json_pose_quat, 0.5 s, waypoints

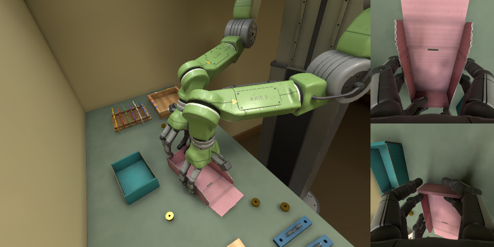R 442 -133 50, 40 -3 -92, -91 5 -40, 35, tips 18 -26 147, 18 26 147, -18 32 146, -18 -27 147. L 429 -9 23, 1 -11 -99, 100 4 0, 98, tips 18 58 148, 18 -56 149, -18 -56 148, -18 57 148. Base. Camera 639 288 491, -41 -70 -59, -80 58 -13
{"right": {"position": [0.442, -0.133, 0.050], "rotation": [0.140, -0.673, 0.711, -0.150], "gripper": 0.035, "thumb": [0.018, -0.026, 0.147], "index": [0.018, 0.026, 0.147], "middle": [-0.018, 0.032, 0.146], "ring": [-0.018, -0.027, 0.147]}, "left": {"position": [0.429, -0.009, 0.023], "rotation": [0.039, 0.691, 0.721, -0.037], "gripper": 0.098, "thumb": [0.018, 0.058, 0.148], "index": [0.018, -0.056, 0.149], "middle": [-0.018, -0.056, 0.148], "ring": [-0.018, 0.057, 0.148]}, "base": [0.000, 0.000, 0.000]}

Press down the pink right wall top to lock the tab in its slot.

{"right": {"position": [0.441, -0.142, 0.040], "rotation": [0.138, -0.652, 0.728, -0.157], "gripper": 0.036, "middle": [-0.018, 0.025, 0.147], "ring": [-0.018, -0.026, 0.147]}, "left": {"position": [0.429, -0.008, 0.022], "rotation": [0.041, 0.691, 0.721, -0.036], "gripper": 0.083, "thumb": [0.018, 0.047, 0.149], "index": [0.018, -0.038, 0.150], "middle": [-0.018, -0.036, 0.149], "ring": [-0.018, 0.036, 0.149]}}
